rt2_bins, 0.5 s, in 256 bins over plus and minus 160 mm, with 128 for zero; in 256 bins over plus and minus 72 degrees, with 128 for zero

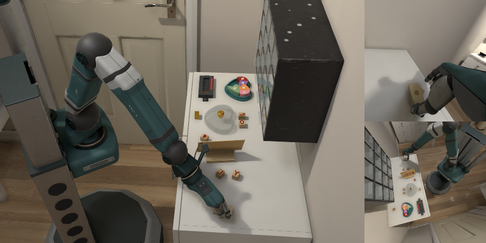R 335 -466 844, 33 -1 -94, 8 -100 4, 46, tips 15 5 124, 15 88 125, 6 43 73. Base. Camera -44 -1013 1855, 31 65 -70, 89 -45 -2

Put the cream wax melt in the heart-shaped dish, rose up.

0 127 128 128 125 131 132 132 128 128 128 128 128 128 128 128 128 128 128 128
